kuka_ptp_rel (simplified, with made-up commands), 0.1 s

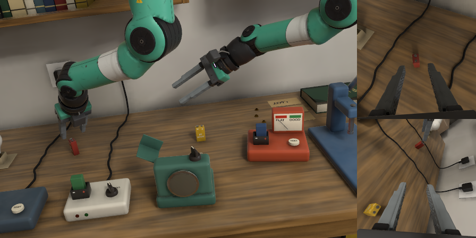R joints -38 0 74 56 -37 56, 256 155 153, 23 81 -53, 70 24 67, 40. L joints 61 -5 79 -151 44 -49, 245 465 90, 56 29 -78, 47 -88 0, 44. Torso joints 524. Base. Camera -668 203 522, 90 -3 -44, -9 -99 -12

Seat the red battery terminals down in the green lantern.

R: PTP_REL {A1 -0.01, A2 0.05, A3 -0.04, A4 0.00, A5 0.01, A6 0.00}
L: PTP_REL {A1 -1.47, A2 2.21, A3 -4.43, A4 -0.84, A5 -2.42, A6 1.33}
